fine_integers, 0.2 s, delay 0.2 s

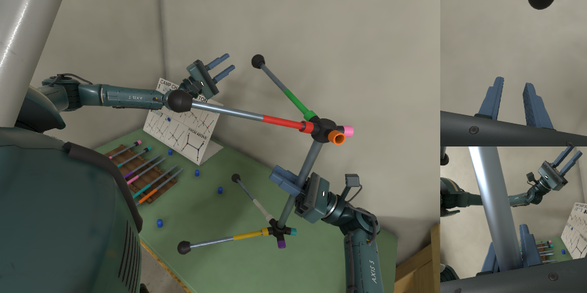R 482 -38 328, -32 92 24, 94 33 -2, 18. L 609 287 484, 82 -27 51, 41 -35 -84, 29. Base. Camera 121 -186 677, 57 55 -61, 74 -67 8
48191,-3792,32774,-8290,-11332,-10242,1816,60884,28686,48445,-8209,9120,-18780,2887,0,0,0

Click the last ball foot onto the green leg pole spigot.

49102,-2879,34356,-12278,-10594,-10065,25,61278,34198,39494,-15170,6812,-18095,2887,-8,0,0
